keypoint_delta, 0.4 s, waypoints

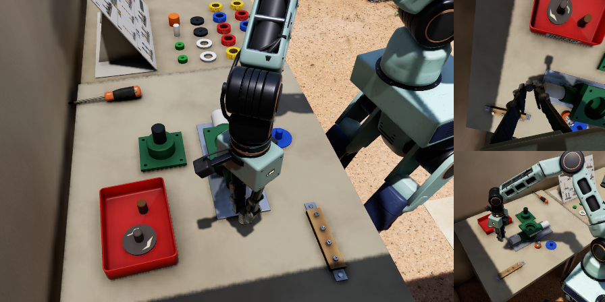R 38 614 412, -1 100 0, -67 -1 74, 19. Base. Camera 717, 0 74 67, 100 -1 0

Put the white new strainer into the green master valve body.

R480466648495500497510501496 B500500500
